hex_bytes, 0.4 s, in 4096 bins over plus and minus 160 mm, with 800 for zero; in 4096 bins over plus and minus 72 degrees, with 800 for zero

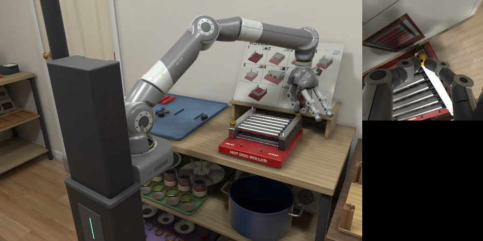R 468 483 1216, 4 100 5, 43 3 -90, 4, tips 0 -15 176, 30 125 157, 0 12 178, -30 124 157. Base. Camera 620, -2 39 92, 100 5 0

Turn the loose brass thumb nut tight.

7E97F98068017F7D68F6E800800800800800800800800800800800800800800800
